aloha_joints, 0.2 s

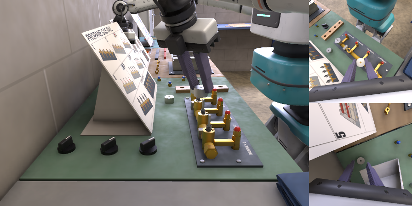R joints 105 26 -125 48 -56 74 134, 635 -273 55, 6 10 -99, -87 50 0, 47. L joints 98 60 -88 109 125 -93 100, 349 196 135, -31 -35 -88, -75 67 0, 31. Torso joints 293. Base. Camera 431 757 316, 5 -93 -37, -100 -4 -3
[1.712, 1.046, -1.530, 1.902, 2.173, -1.620, 1.751, 0.24, 1.832, 0.451, -2.183, 0.846, -0.972, 1.291, 2.340, 0.37, 0.293, 0.000, 0.000, 0.000]

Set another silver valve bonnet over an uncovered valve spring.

[1.692, 1.037, -1.537, 1.934, 2.163, -1.586, 1.778, 0.00, 1.833, 0.451, -2.183, 0.847, -0.973, 1.291, 2.341, 0.37, 0.293, 0.000, 0.000, 0.000]
